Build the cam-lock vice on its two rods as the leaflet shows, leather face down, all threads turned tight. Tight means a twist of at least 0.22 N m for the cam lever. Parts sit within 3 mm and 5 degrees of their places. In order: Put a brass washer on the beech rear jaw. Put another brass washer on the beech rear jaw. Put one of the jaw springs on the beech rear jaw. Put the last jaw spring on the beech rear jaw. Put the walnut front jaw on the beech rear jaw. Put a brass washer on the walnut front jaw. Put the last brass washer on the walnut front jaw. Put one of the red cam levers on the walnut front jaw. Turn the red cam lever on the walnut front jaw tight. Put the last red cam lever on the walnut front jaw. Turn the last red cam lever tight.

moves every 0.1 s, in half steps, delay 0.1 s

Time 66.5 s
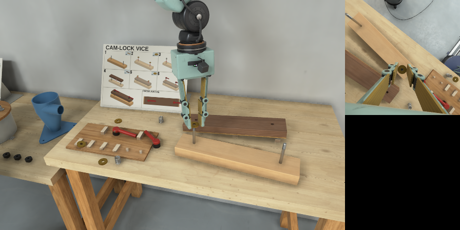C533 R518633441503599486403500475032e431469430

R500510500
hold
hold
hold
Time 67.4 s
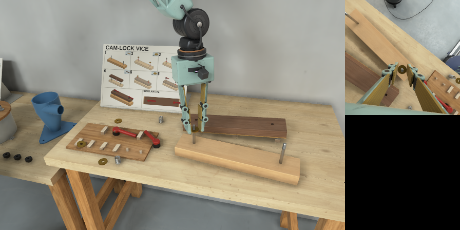C533 R518639441503599486403499475032e433473431

hold
hold
hold
R500512500
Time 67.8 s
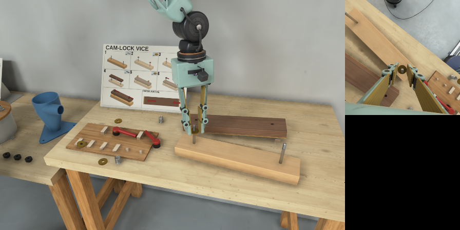C533 R518640441503599486403500475032e433474431

R500528500
R500542500
R500544500
R500540500
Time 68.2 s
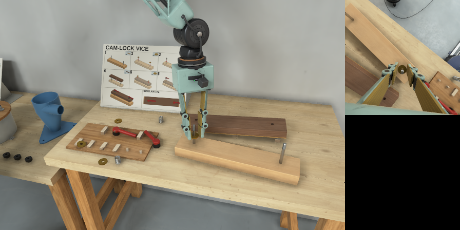C533 R517646441503599486403499475032e435477431

R500538500
R500526500
R500518500500500500515
hold
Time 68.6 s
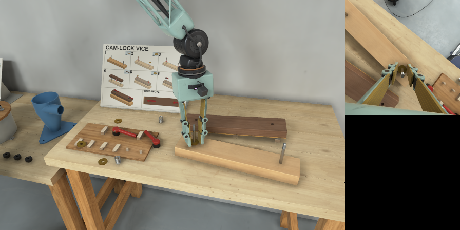C533 R518653441503599486403500475032e438482432

hold
hold
hold
hold
R500480500
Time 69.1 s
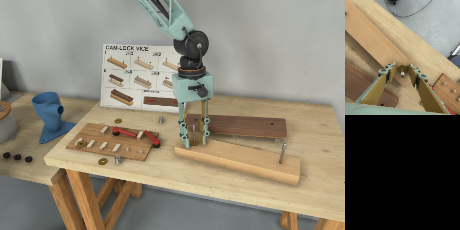C533 R517654441503599486403499475048e438483432

R500454500
R500416500
R500390500
R494374501
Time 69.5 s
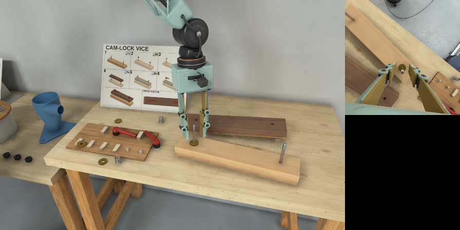C533 R518642441504599486403500475048e435477431

R480382498500502502500
R439432493500512502500
R396486487498526504500
R374526486499542506500
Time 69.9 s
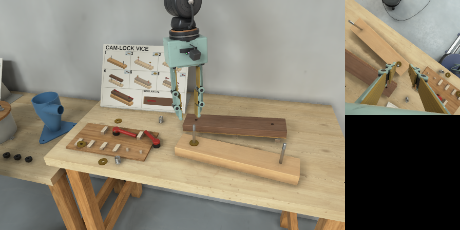C533 R509623441503599487402501480048e424460429

R372538486499554506500
R371544484497560508500
R373546484495562509500
R376552485493562511500
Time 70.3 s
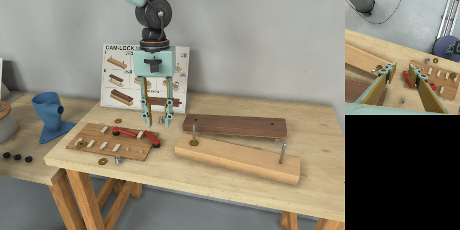C533 R483630438497599486402499518048e418453429

R376556485493564511500
R378558485491562509500
R378560485491562509500
R380562485489558509500
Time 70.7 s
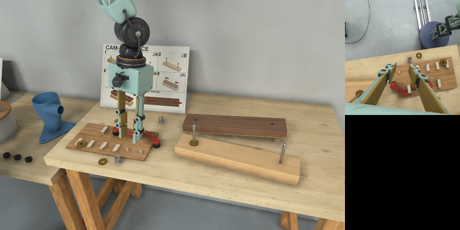C533 R458642435487598485418498558048e418453431

R386562486489552507500
R404556488493538507500
R422550490496522504500
R453538493498510504500
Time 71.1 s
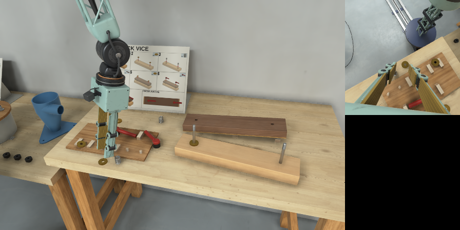C533 R437654432479597484441500581048e421458434

R476528499
R492516499
hold
hold
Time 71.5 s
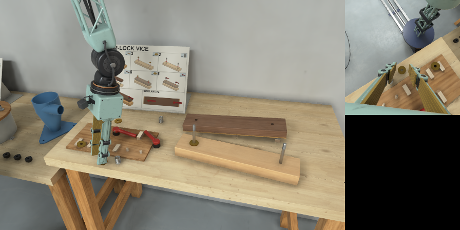C533 R432659431477596484443500582048e424463436

hold
hold
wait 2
R500508500
R502518500
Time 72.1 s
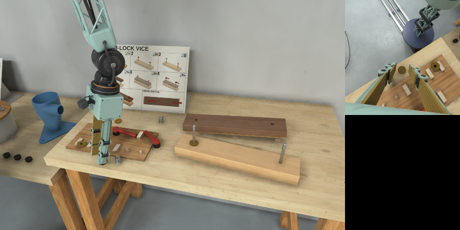C533 R432659431477596485443500582048e424463436

R502522502
R500520500
R498514500
R500510500
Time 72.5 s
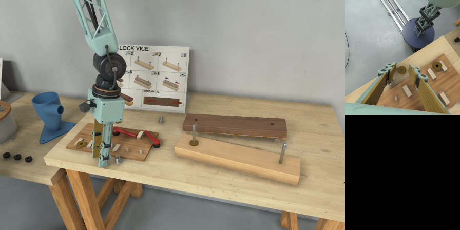C533 R432662432477596484443500582048e426466436

hold
hold
R500502500500500500476
hold
